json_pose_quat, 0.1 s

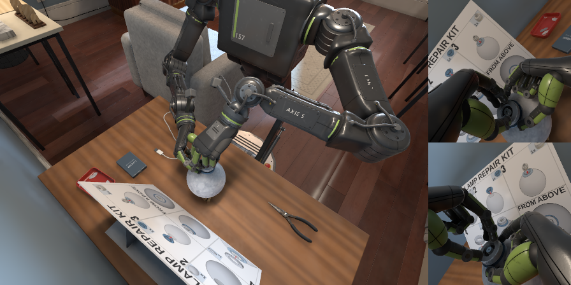R 474 97 145, 10 96 -25, 99 -9 6, 28, tips 14 17 124, 15 74 125, 6 45 63, -10 43 56, -22 42 51. L 471 105 175, 5 4 -100, -96 29 -4, 20, tips 15 -29 124, 24 -64 126, 6 -64 126, -10 -40 66, -22 -39 59. Base. Camera 737 298 699, -50 -33 -80, -60 80 5
{"right": {"position": [0.474, 0.097, 0.145], "rotation": [0.394, -0.570, -0.549, -0.467], "gripper": 0.028, "thumb": [0.014, 0.017, 0.124], "index": [0.015, 0.074, 0.125], "middle": [0.006, 0.045, 0.063], "ring": [-0.010, 0.043, 0.056], "little": [-0.022, 0.042, 0.051]}, "left": {"position": [0.471, 0.105, 0.175], "rotation": [0.035, -0.597, 0.801, 0.002], "gripper": 0.020, "thumb": [0.015, -0.029, 0.124], "index": [0.024, -0.064, 0.126], "middle": [0.006, -0.064, 0.126], "ring": [-0.010, -0.040, 0.066], "little": [-0.022, -0.039, 0.059]}, "base": [0.000, 0.000, 0.000]}

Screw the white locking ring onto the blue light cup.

{"right": {"gripper": 0.013, "thumb": [0.015, 0.038, 0.120], "index": [0.017, 0.054, 0.121], "middle": [0.007, 0.044, 0.063], "ring": [-0.011, 0.043, 0.056], "little": [-0.021, 0.042, 0.051]}, "left": {"position": [0.471, 0.104, 0.175], "rotation": [0.035, -0.765, 0.643, -0.004], "thumb": [0.015, -0.030, 0.124], "little": [-0.021, -0.039, 0.059]}}
